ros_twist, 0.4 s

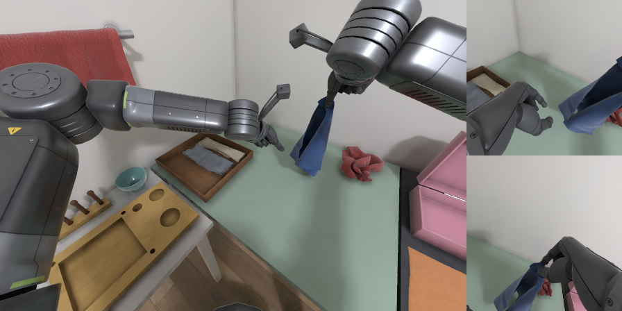R 612 -146 1094, 39 -3 -92, 79 -51 35, 0, tips 15 40 125, 17 54 126, 7 45 62, -10 43 56, -22 42 51. L 585 -35 953, 15 -65 -75, -93 -36 12, 12, tips 15 -28 124, 15 -66 125, 6 -44 75, -10 -40 66, -22 -39 60. Base. Head 12 32. Camera 171 18 1262, 73 17 -66, 20 -98 -4

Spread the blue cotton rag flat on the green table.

right_twist: {linear: {x: 0.003, y: -0.001, z: -0.005}, angular: {x: 0.08, y: 0.02, z: -0.23}}
right_gripper: {position: 0.000}
right_thumb: {thumb_x: 0.000, thumb_y: 0.000, thumb_z: 0.000}
right_index: {index_x: 0.000, index_y: 0.000, index_z: 0.000}
right_middle: {middle_x: 0.000, middle_y: 0.000, middle_z: 0.000}
right_ring: {ring_x: 0.000, ring_y: 0.000, ring_z: 0.000}
right_little: {little_x: 0.000, little_y: 0.000, little_z: 0.000}
left_twist: {linear: {x: -0.002, y: -0.022, z: 0.001}, angular: {x: -0.04, y: 0.03, z: 0.13}}
left_gripper: {position: 0.012}
left_thumb: {thumb_x: 0.000, thumb_y: 0.000, thumb_z: 0.000}
left_index: {index_x: 0.000, index_y: 0.000, index_z: 0.000}
left_middle: {middle_x: 0.000, middle_y: 0.000, middle_z: 0.000}
left_ring: {ring_x: 0.000, ring_y: 0.000, ring_z: 0.000}
left_little: {little_x: 0.000, little_y: 0.000, little_z: 0.000}
cmd_vel: {linear: {x: 0.000, y: 0.000}, angular: {z: 0.000}}
head: {pan: 0.00, tilt: 0.00}
